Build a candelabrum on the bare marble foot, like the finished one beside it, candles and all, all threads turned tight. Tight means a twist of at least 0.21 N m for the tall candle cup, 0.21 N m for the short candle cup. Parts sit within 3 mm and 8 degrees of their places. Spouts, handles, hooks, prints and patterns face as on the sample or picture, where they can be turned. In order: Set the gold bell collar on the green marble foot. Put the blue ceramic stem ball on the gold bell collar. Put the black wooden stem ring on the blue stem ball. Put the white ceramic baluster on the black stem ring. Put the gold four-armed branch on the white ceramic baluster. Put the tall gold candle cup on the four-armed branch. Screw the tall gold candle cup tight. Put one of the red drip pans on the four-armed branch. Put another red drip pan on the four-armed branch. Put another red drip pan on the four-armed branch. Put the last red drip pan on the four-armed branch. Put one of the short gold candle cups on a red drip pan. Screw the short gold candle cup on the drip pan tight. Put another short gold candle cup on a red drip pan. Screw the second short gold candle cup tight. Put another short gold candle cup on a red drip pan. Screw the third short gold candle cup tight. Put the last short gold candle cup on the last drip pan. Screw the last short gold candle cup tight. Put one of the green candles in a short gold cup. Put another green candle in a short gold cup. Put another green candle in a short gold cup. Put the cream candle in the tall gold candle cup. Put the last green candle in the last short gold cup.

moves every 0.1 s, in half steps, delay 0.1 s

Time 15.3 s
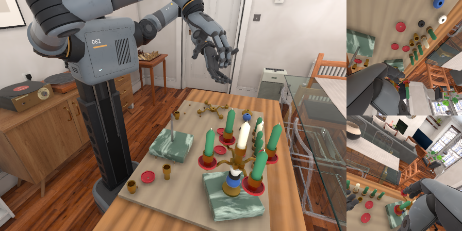C531 R524537402500600500576500435096t517487622i529606623m506607625r482607621e431502368 L550555432553486417517405527096t517513622i529394623m506393625r482393621e502504555

L460534509560574420500e496504506
L462548513560578420500e505514502
L472554521561574422500e508512498
L488558533562570428500e508510498
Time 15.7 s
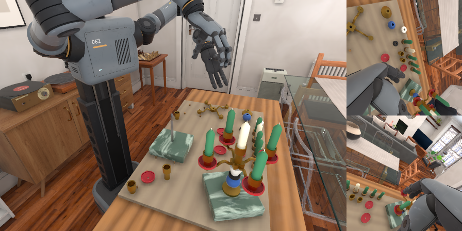C531 R524537402501600500576499435096t517487622i529606623m506607625r482607621e431502368 L540562435498512401461409489096t517513622i529394623m506393625r482393621e500504556

L504554543560564433500e508508498
L516550548559558439500e509506495
L526544552559552443500e509506495
L534536554556546451500
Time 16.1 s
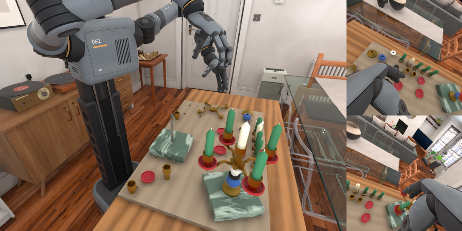C531 R524537401500600500576499435096t517487622i529606623m506607625r482607621e431502368 L539576445473562427416448488096t517513622i529394623m506393625r482393621e502506556

L541524553552540458500
L542518552550534461500
L542510546544528467500
L539504541539524471500
